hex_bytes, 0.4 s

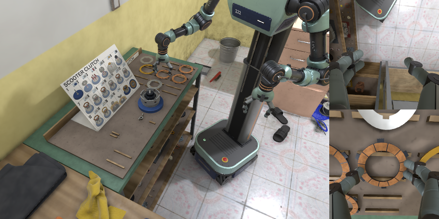R -22 902 1244, -1 100 0, -93 -1 37, 76, tips 0 -48 145, 12 45 146, -12 45 146. L 426 781 752, -1 100 0, 91 1 -42, 78, tips 0 48 145, 12 -47 147, -12 -47 147. Base. Camera 940, -1 71 70, 100 1 0

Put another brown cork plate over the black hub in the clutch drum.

8137FF7CA80080080085A8008A67FF8007BD80080078A800800800800800800800609800800800800800800800800800800800800
